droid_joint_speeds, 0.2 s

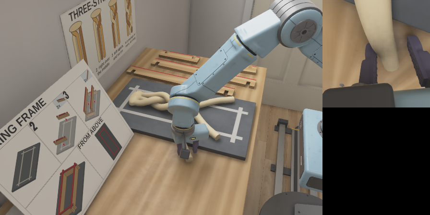R joints -35 47 -10 94 -1 46 65, 548 266 18, 0 0 -100, -84 -55 0, 38. Torso joints 498. Base. Camera 387 884 687, 27 -74 -62, -94 -35 0

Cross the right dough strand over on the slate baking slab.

[0.02, 0.03, 0.01, 0.01, 0.02, -0.05, 0.00, 0.47, 0.000, 0.000, 0.000, 0.00]
